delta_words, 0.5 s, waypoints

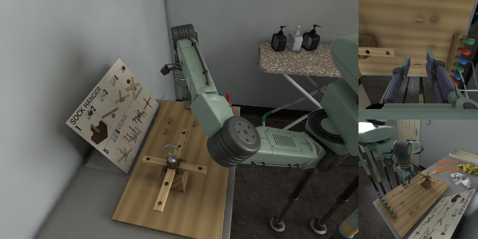R -16 546 663, 0 100 -1, 22 1 98, 36. Base. Camera 757, -6 70 72, 100 9 0

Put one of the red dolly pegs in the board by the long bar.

R right 40 down 54 away 161 tipaway 1 cw 1 B500500500
